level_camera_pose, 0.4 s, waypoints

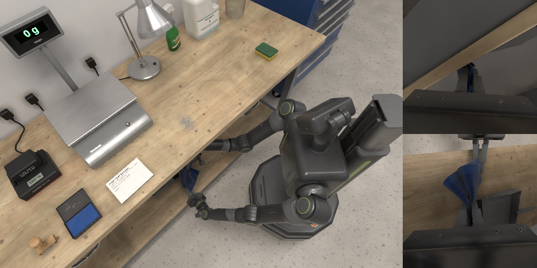R -183 1364 585, -29 92 -25, -70 -38 -60, 8. L -198 1469 482, -60 19 77, -70 -59 -40, 9. Camera 1743, -7 85 51, 100 8 0
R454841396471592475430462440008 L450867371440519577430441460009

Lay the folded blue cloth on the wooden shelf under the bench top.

R469851407460585466436448444004 L459869376443519580447417483005
